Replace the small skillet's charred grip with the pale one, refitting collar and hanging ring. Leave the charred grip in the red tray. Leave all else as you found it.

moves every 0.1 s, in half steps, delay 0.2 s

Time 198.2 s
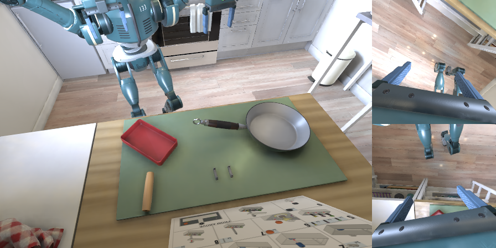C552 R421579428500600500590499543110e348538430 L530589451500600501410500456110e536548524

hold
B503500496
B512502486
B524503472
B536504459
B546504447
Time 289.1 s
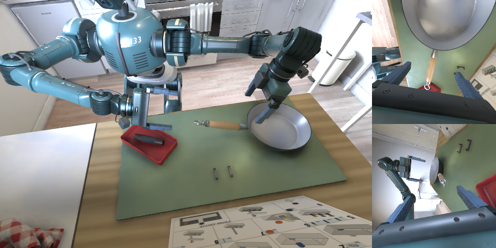C552 R485606346596528504477586455110e363576370 L549606350472596498506500400110e567590417

done
